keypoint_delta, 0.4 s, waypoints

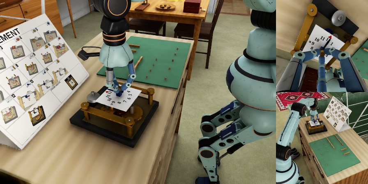R -63 369 509, 0 100 1, 40 -1 91, 12, tips 0 -14 146, 14 7 146, -11 6 145. Base. Camera 500, -1 61 79, 100 1 0

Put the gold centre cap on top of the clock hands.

R500500500497500494503500507t500496500i503502500m497502500 B500500500
